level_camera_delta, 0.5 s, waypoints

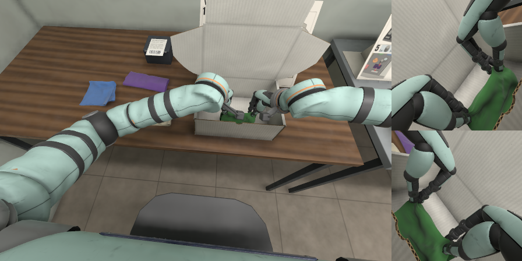R 185 466 319, -12 99 -3, -20 0 98, 0, tips 14 32 106, 20 44 106, 2 41 107. L 94 467 328, 11 99 -5, -39 0 -92, 0, tips 15 -31 105, 17 -40 105, 6 -39 106. Base. Head 6 54. Camera 566, -1 88 47, 100 1 0

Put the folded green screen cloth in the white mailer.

R505543546500500500500t500521492i497487495m502491495 L504544546500500500501t500481492i499512494m498506496
